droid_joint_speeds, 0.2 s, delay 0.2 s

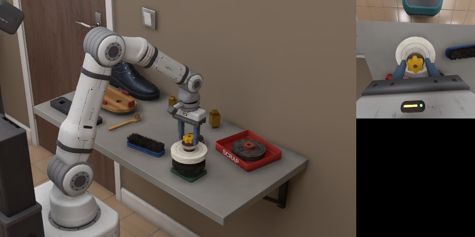R joints 7 15 112 0 53 165, 516 -59 145, 0 0 -100, -13 99 0, 52. Torso joints 418. Base. Camera -727 -1241 1169, 62 62 -48, 71 -71 1

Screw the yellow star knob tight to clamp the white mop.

[0.00, 0.00, 0.01, 0.00, -0.02, -1.68, 0.53, 0.000, 0.000, 0.000, 0.00]
